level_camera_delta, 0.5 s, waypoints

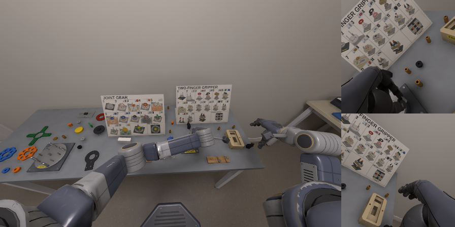R 422 476 314, 2 98 17, 13 -18 98, 96, tips 15 -12 123, 21 106 124, 4 106 125, -13 107 122, -28 104 102. L 176 619 367, 0 100 -1, -16 -1 -99, 0, tips 15 -38 125, 16 -56 126, 6 -44 68, -10 -42 60, -22 -41 54. Base. Head -3 46. Camera 727, 0 72 70, 100 0 0

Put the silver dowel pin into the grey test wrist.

R501500499 L473514529500476501500t501493498i501505499m500500500r500500501l501500501 B500500500
